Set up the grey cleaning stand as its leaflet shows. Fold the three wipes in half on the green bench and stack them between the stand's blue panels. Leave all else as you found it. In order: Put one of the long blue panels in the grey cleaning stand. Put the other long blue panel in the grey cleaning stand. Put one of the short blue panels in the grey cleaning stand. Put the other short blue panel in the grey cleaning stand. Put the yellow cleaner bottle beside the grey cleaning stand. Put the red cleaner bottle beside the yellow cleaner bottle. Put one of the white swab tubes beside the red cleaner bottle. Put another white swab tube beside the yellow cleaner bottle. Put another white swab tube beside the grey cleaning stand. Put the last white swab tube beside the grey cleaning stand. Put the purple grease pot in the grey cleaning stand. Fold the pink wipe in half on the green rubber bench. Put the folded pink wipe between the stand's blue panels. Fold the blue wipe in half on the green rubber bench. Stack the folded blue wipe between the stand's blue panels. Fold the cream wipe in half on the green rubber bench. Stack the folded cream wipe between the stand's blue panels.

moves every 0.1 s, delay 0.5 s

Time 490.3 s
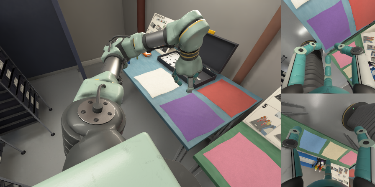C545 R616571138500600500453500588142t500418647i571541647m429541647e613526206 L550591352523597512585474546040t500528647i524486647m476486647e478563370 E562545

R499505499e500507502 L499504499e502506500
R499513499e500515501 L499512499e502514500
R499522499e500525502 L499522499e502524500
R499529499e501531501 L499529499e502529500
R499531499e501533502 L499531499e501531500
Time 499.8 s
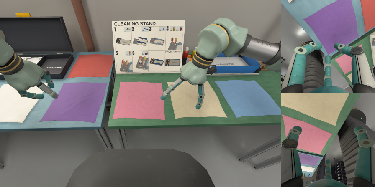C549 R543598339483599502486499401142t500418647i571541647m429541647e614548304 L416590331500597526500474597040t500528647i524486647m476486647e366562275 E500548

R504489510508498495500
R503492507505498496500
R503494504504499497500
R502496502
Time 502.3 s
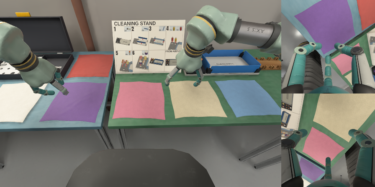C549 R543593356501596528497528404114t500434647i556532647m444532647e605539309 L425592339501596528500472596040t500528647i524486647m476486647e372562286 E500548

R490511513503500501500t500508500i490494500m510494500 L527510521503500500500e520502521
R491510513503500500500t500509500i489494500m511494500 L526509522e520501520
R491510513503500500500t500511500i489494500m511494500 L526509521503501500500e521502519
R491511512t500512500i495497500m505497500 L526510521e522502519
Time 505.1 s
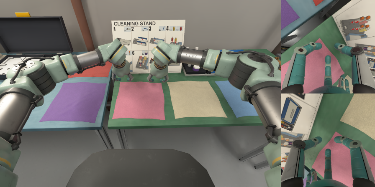C549 R525621387502591542497542409039t500473646i524514647m476514647e581559321 L478621388502591542503458591040t500528647i524486647m476486647e421565320 E500548

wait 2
R500500499 L499501499
R500503500 L499503499
R500506500 L499507500
R499508501 L500508501
R499509501 L500510501
R499509501 L500509501
R500508501 L500508500
R500506500 L500506500
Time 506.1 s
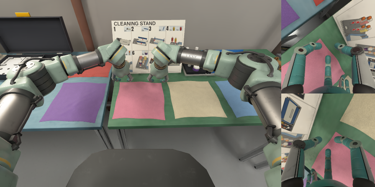C549 R525623387502591542496542409039t500473646i524514647m476514647e580560321 L478622389502591542503458591040t500528647i524486647m476486647e421566320 E500548

hold
hold
hold
hold
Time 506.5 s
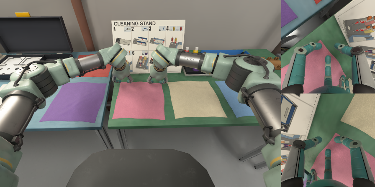C549 R525626388502591542496542409039t500473646i524514647m476514647e579562321 L478626389502591542503458591040t500528647i524486647m476486647e422569320 E500548

hold
L500499499
R499498499
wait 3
R500499499 L500499498
R500500499 L500500498
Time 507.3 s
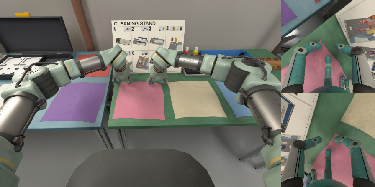C549 R525627388502591542497542409039t500473646i524514647m476514647e579563321 L478627390502591542503458591040t500528647i524486647m476486647e422570320 E500548

R500502499 L500501499
L500502499
R500501499
hold
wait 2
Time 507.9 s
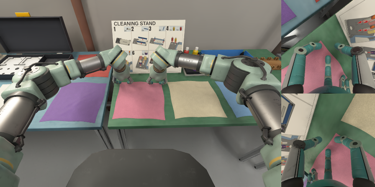C549 R524628388502591542497542409039t500473646i524514647m476514647e579563321 L478628390502591542503458591040t500528647i524486647m476486647e422570320 E500548

R501500498 L500499499
R501501498 L500500499
L500501499
R500500499500499500500
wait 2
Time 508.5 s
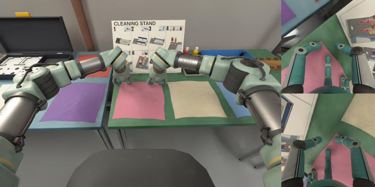C549 R524628388502591542497542409039t500473646i524514647m476514647e579564321 L478629390502591542503458591040t500528647i524486647m476486647e422570320 E500548

hold
R500500499
L500500499
L500501499
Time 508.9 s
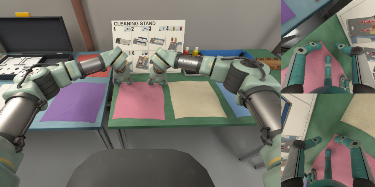C549 R524629388502591542497542409039t500473646i524514647m476514647e579564321 L478629390502591542503458591040t500528647i524486647m476486647e422571320 E500548

R500500499
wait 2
R499500498t500508500i492496500m507496500 L501501498t500491500i493503500m507504500
R497501498t500502500i497498499m503499499 L502501498t500497499i497501499m503501499
R496501497t500507498i490494496m510495496 L503501497t500492497i490505496m510505496
R496500498t500513495i483491492m517491492 L504501497t500487494i483509492m517509492
R497499497t500502500i499500501m501500501 L504500497t500484493i480511490m520511490
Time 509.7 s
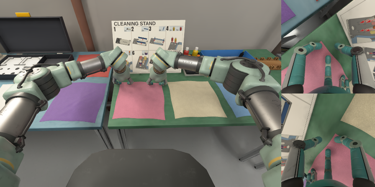C549 R524629388501591542497542409039t500473646i524514647m476513647e579565321 L478629390502591542503458591039t500528647i524487646m476486646e423571320 E500548

R497498497t500500502i501501503m498501503 L504499497t500503503i504497504m496498504
R497499497t500497502i504502503m496502503 L503498496501500501500t500509505i509494506m491495506
R496499497t500506497i492496496m508495496 L503499497t500502502i502498502m499499502
Rt500501500i499500500m500499500 L502499498t500500501i501499502m498499502
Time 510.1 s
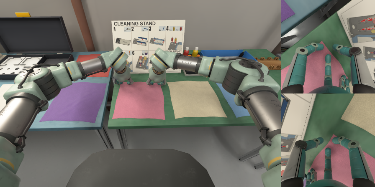C549 R523630388501591542497542409011t500485644i511506642m489507642e578565321 L479630389502591542503458591010t500515643i511494642m489494642e423571320 E500548

Rt500505498i493497497m506496497 Lt500496499i496502499m504502499
Rt500498502i504502503m496502503 Lt500501501i502499502m497498502
Rt500501500i498499500m502499500 Lt500497499i497502499m503502499
Rt500497502i505503503m496503503 Lt500501501i503499502m497498502
